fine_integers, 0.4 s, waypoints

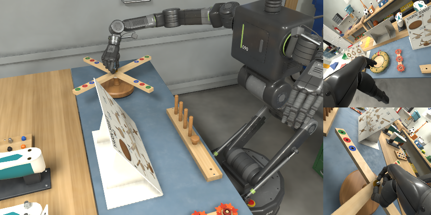R 549 -450 109, 0 1 -100, 69 73 1, 8, tips 17 30 107, 18 62 108, 6 44 66, -10 42 59, -22 41 53. L 362 463 384, 0 0 -100, -96 -29 0, 96, tips 15 12 123, 21 -106 124, 4 -106 125, -13 -107 122, -28 -104 102. Base. Camera 990 866 852, -39 -72 -58, -88 47 0
54870,-44951,10913,-11616,-29134,-151,776,1738,3032,10675,1818,6240,10763,622,4375,6597,-1035,4181,5875,-2163,4089,5321,36212,46311,38433,-25265,18654,-74,9600,1510,1199,12309,2107,-10570,12422,399,-10624,12529,-1252,-10686,12156,-2814,-10441,10220,0,0,0

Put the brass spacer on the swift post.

54874,-44931,10890,-11612,-29140,-151,504,1738,3131,10575,1818,6038,10662,620,4373,6606,-1047,4169,5879,-2119,4154,5247,36211,46306,38441,-25264,18654,-78,9600,1509,1199,12309,2107,-10570,12422,399,-10624,12529,-1252,-10686,12156,-2814,-10441,10220,-5,-2,1
